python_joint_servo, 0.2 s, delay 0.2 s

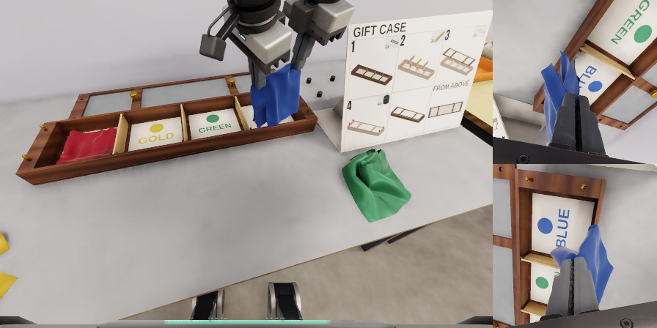R joints 105 27 -90 79 94 -88 -73, 546 -111 219, 22 7 -97, -79 -58 -22, 2. L joints 112 13 -97 89 94 -78 21, 486 -24 209, 33 -10 -94, 79 58 21, 3. Torso joints 327. Base. Head 0 52. Camera 115 0 413, 61 0 -79, 0 -100 0
right.servo_j([1.834, 0.475, -1.571, 1.384, 1.647, -1.543, -1.276])
right.gripper.move(0.002)
left.servo_j([1.948, 0.226, -1.694, 1.560, 1.638, -1.361, 0.372])
left.gripper.move(0.003)
torso.move(0.327)
base.move(0.000, 0.000, 0.000)
head.move(0.000, 0.909)

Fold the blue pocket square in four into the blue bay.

right.servo_j([1.810, 0.493, -1.579, 1.370, 1.527, -1.410, -1.096])
right.gripper.move(0.001)
left.servo_j([1.931, 0.200, -1.744, 1.426, 1.548, -1.268, 0.056])
left.gripper.move(0.002)
